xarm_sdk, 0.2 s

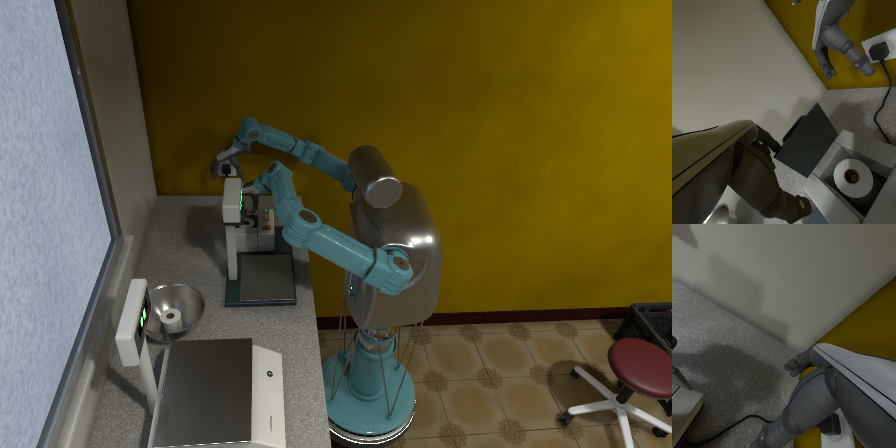R 583 -396 1108, -7 11 -99, 97 -24 -10, 96, tips 15 -12 123, 21 106 124, 4 106 125. L 526 -171 1119, 15 -3 -99, -96 24 -16, 44, tips 15 -7 124, 15 -88 125, 6 -44 74. Camera 459 1283 2178, -15 -78 -61, -99 12 9
right.set_servo_cartesian([582.9, -396.2, 1108.5, -174.4, -5.2, 75.7])
right.set_gripper_position(850)
right.move_thumb(15.0, -12.0, 123.1)
right.move_index(21.2, 105.6, 124.3)
right.move_middle(4.0, 106.3, 125.3)
left.set_servo_cartesian([525.9, -171.4, 1119.5, -170.9, 0.3, -104.3])
left.set_gripper_position(391)
left.move_thumb(15.3, -6.6, 124.3)
left.move_index(14.6, -87.6, 125.5)
left.move_middle(6.3, -43.9, 73.9)

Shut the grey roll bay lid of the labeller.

right.set_servo_cartesian([582.6, -396.4, 1108.8, -174.4, -5.2, 75.7])
left.set_servo_cartesian([494.2, -168.2, 1113.3, -177.4, -0.2, -110.3])
left.move_thumb(15.5, -6.6, 124.3)
left.move_index(15.6, -86.5, 125.5)
left.move_middle(6.3, -44.0, 73.9)
